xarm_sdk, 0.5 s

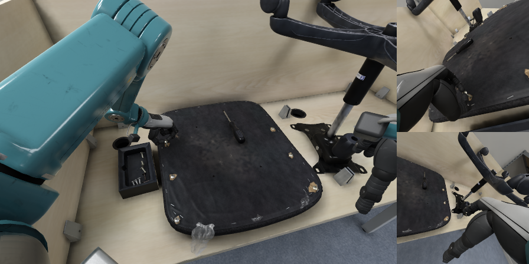R 427 -85 345, 0 0 -100, 100 0 0, 96, tips 15 -12 123, 21 106 124, 4 106 125. L 504 390 91, 5 -2 -100, -90 43 -6, 1, tips 18 -34 106, 19 -56 108, 7 -44 65. Camera 148 42 595, 62 37 -69, 51 -86 0
right.set_servo_cartesian([426.7, -85.1, 345.0, -180.0, 0.0, 90.0])
right.set_gripper_position(850)
right.move_thumb(15.0, -12.0, 123.1)
right.move_index(21.2, 105.6, 124.3)
right.move_middle(4.0, 106.3, 125.3)
left.set_servo_cartesian([504.3, 390.5, 91.2, -176.8, 0.0, -115.2])
left.set_gripper_position(7)
left.move_thumb(17.7, -34.5, 106.1)
left.move_index(18.5, -56.2, 107.8)
left.move_middle(6.7, -44.4, 65.1)

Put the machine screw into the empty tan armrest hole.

left.set_servo_cartesian([504.1, 390.4, 86.4, -177.1, -0.4, -114.7])
left.set_gripper_position(0)
left.move_thumb(17.6, -37.6, 104.8)
left.move_index(19.2, -52.8, 105.9)
left.move_middle(6.7, -44.3, 65.3)
